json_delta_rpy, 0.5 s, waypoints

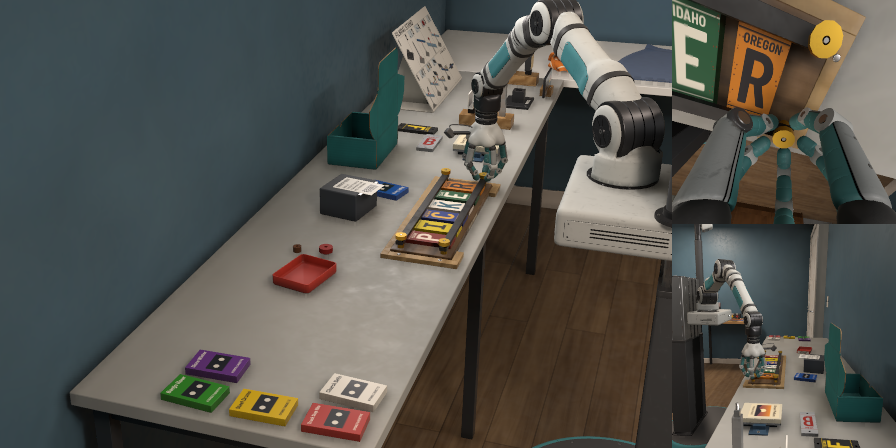R 453 -522 54, 0 -1 -100, -57 -82 1, 34, tips 0 -25 147, 24 -8 146, 14 20 146, -15 20 147, -24 -8 146. Base. Camera -37 2014 1078, 31 -85 -42, -94 -34 -1

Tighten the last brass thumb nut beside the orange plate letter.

{"arm": {"position": {"x": -0.3, "y": 0.2, "z": 0.5}, "rotation": {"roll": 0.1, "pitch": 0.0, "yaw": 58.4}, "index": {"index_x": 0.2, "index_y": 0.0, "index_z": -0.2}, "middle": {"middle_x": 0.1, "middle_y": 0.2, "middle_z": -0.2}, "ring": {"ring_x": 0.1, "ring_y": -0.1, "ring_z": 0.0}, "little": {"little_x": 0.0, "little_y": -0.4, "little_z": -0.6}}}
